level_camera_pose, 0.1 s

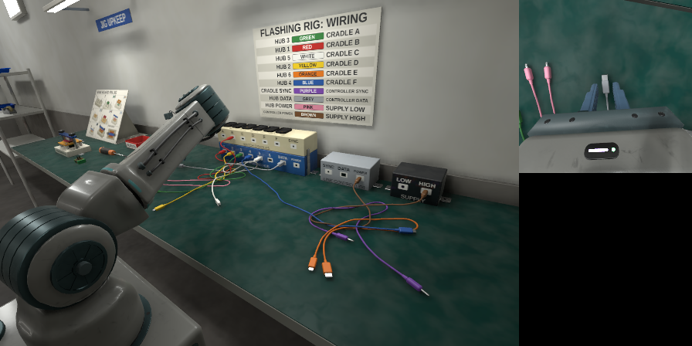R -341 346 992, -40 90 16, 38 0 92, 27. Base. Camera 382, -4 40 92, 100 9 0
R415587498460590516538500592027 B500500500

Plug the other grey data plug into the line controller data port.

R415587498460590517538500593027
